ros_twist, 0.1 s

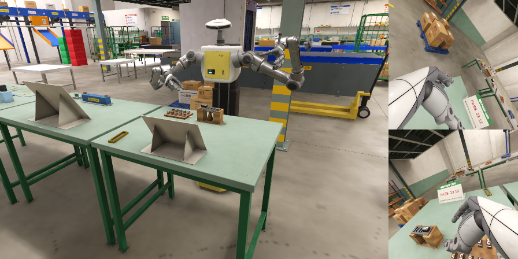R 556 -92 186, 0 83 -55, 100 1 1, 27, tips 14 20 134, 17 79 135, 7 47 80, -11 43 72. L 461 456 387, 78 -59 -21, -47 -77 42, 104, tips 9 10 133, 25 -112 135, 6 -113 135, -11 -113 131. Base. Camera 1902 718 540, -82 -43 -39, -46 89 -2

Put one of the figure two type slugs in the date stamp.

right_twist: {linear: {x: -0.007, y: 0.083, z: -0.190}, angular: {x: -0.71, y: -0.04, z: 0.06}}
right_gripper: {position: 0.019}
right_thumb: {thumb_x: 0.005, thumb_y: 0.148, thumb_z: -0.010}
right_index: {index_x: 0.010, index_y: -0.142, index_z: -0.020}
right_middle: {middle_x: 0.004, middle_y: 0.002, middle_z: -0.023}
right_ring: {ring_x: 0.000, ring_y: 0.010, ring_z: -0.010}
left_twist: {linear: {x: 0.000, y: 0.000, z: 0.000}, angular: {x: 0.00, y: 0.00, z: 0.00}}
left_gripper: {position: 0.104}
left_thumb: {thumb_x: 0.000, thumb_y: 0.000, thumb_z: 0.000}
left_index: {index_x: 0.000, index_y: 0.000, index_z: 0.000}
left_middle: {middle_x: 0.000, middle_y: 0.000, middle_z: 0.000}
left_ring: {ring_x: 0.000, ring_y: 0.000, ring_z: 0.000}
cmd_vel: {linear: {x: 0.000, y: 0.000}, angular: {z: 0.00}}
